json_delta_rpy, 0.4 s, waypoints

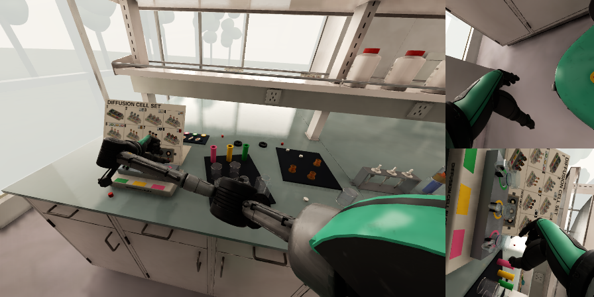R 647 -116 984, 8 -78 -62, 100 9 1, 35, tips 15 12 124, 15 82 126, 7 44 74, -10 40 66, -21 39 59. L 131 312 419, -13 16 -98, -99 7 14, 96, tips 15 12 123, 21 -106 124, 4 -106 125, -13 -107 122, -28 -104 102. Base. Head -32 28. Camera 121 -48 1344, 70 -47 -54, -53 -85 5

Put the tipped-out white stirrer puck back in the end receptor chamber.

{"right": {"position": {"x": 0.0, "y": 0.0, "z": -0.2}, "grip": 0.74, "thumb": {"thumb_x": -0.1, "thumb_y": -24.8, "thumb_z": -0.9}, "index": {"index_x": -0.6, "index_y": 24.2, "index_z": -2.2}, "middle": {"middle_x": 0.0, "middle_y": 0.0, "middle_z": 0.1}, "ring": {"ring_x": 0.0, "ring_y": -0.1, "ring_z": 0.0}, "little": {"little_x": 0.7, "little_y": 0.2, "little_z": -0.5}}, "left": {"position": {"x": -0.1, "y": 0.0, "z": 0.0}}}
